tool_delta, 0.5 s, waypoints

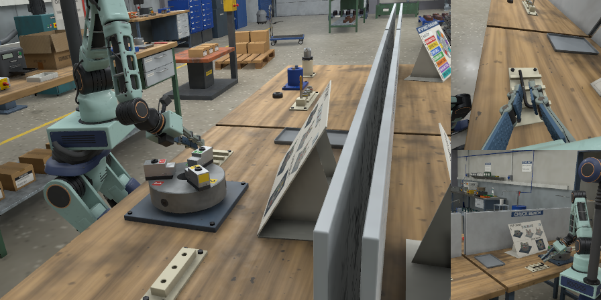R -128 467 1313, 51 59 63, 86 -39 -34, 16. Base. Camera 540, -3 35 94, 100 7 0

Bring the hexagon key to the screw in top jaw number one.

R480489534501499499500 B500500500
